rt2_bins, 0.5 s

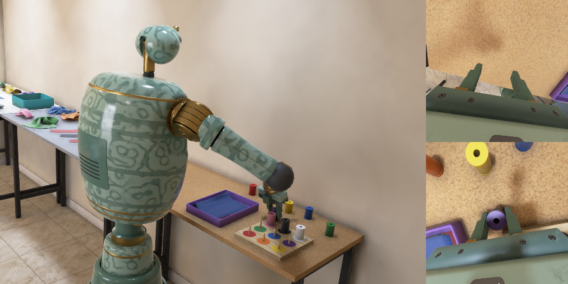R 511 -266 8, 33 0 -94, 0 -100 -1, 33. L 395 332 156, 1 -1 -100, 10 -100 1, 60. Base. Camera -836 -1204 754, 69 67 -28, 71 -70 8

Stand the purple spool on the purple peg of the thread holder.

0 128 128 135 128 128 128 191 128 128 128 128 128 128 116 128 128 128
